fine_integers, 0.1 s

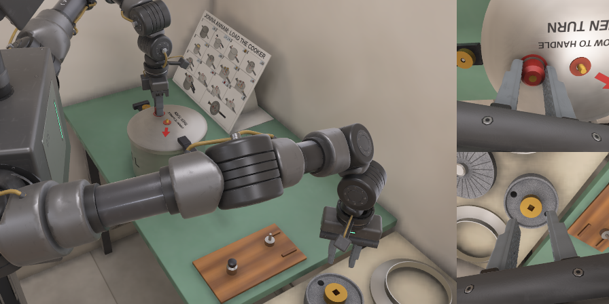R 680 -219 198, 0 0 -100, -91 41 0, 32. L 363 420 184, 0 0 -100, 7 -100 0, 25. Base. Camera 291 -803 988, 18 76 -62, 98 -20 3
67963,-21947,19783,17007,-26411,34,3152,36267,41971,18372,-31363,-1152,26,2487,0,0,0

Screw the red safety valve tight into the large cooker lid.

67970,-21990,19797,17009,-26411,25,3152,36206,41919,18351,-30679,6973,59,0,1,-1,-1
